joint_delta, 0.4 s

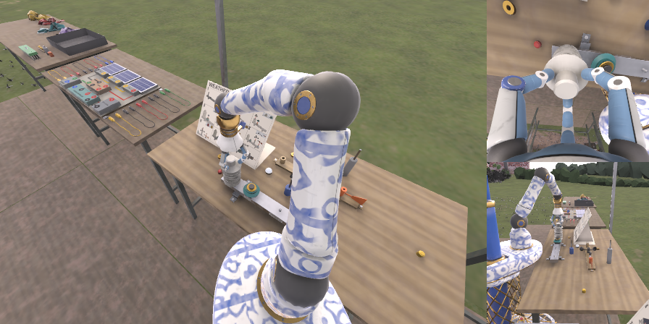R joints 24 27 40 104 -21 56 -172, 497 59 177, -1 0 -100, -96 -29 1, 50, tips 0 -33 147, 28 16 147, -29 16 147. Torso joints 586. Base. Head -14 50. Camera 14 133 755, 62 -16 -77, -25 -97 0

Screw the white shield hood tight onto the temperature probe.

R569531596499442519497501t500500500i500500500m500500500 B500500500 E501500
